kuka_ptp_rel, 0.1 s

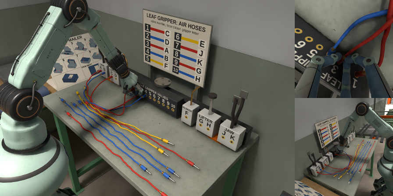R joints -8 32 111 -70 14 -22, 551 22 53, 44 -15 -88, -6 98 -20, 5, tips 0 -14 146, 7 7 141, 1 8 141. Torso joints 290. Base. Camera -196 -812 752, 59 60 -54, 71 -70 0

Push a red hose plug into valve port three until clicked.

PTP_REL {A1 -0.10, A2 -0.32, A3 0.70, A4 -1.56, A5 -0.08, A6 1.69}
GRIP(23.7)
